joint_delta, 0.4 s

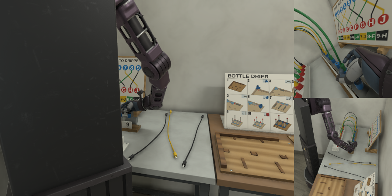R joints -12 35 -3 52 -39 57 124, 330 -295 94, 20 88 -43, 98 -21 2, 11, tips 14 23 90, 15 56 92, 5 36 62, -8 33 55, -18 32 50. Torso joints 895. Base. Camera -544 36 420, 84 -47 -27, -50 -87 -1

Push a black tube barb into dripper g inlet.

R411553546636471408578500t500500501i500500500m500500500r500500500l500500501 B500500500
